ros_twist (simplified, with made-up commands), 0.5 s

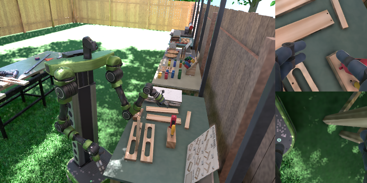R 313 -135 590, 33 10 -94, 92 -27 29, 126, tips 0 -75 146, 12 74 147, -12 74 147. L 487 433 1039, 9 57 -82, 99 1 12, 52, tips 0 35 145, 12 -34 147, -12 -34 146. Base. Camera 1211 -748 1867, -59 67 -46, 73 68 6

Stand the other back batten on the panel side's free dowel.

right_twist: {linear: {x: 0.000, y: 0.000, z: 0.000}, angular: {x: 0.00, y: 0.00, z: 0.00}}
right_gripper: {position: 0.126}
right_thumb: {thumb_x: 0.000, thumb_y: 0.000, thumb_z: 0.000}
right_index: {index_x: 0.000, index_y: 0.000, index_z: 0.000}
right_middle: {middle_x: 0.000, middle_y: 0.000, middle_z: 0.000}
left_twist: {linear: {x: 0.089, y: 0.168, z: -0.102}, angular: {x: -0.44, y: 0.00, z: 0.25}}
left_gripper: {position: 0.052}
left_thumb: {thumb_x: 0.000, thumb_y: 0.000, thumb_z: 0.000}
left_index: {index_x: 0.000, index_y: 0.000, index_z: 0.000}
left_middle: {middle_x: 0.000, middle_y: 0.000, middle_z: 0.000}
cmd_vel: {linear: {x: 0.000, y: 0.000}, angular: {z: 0.000}}
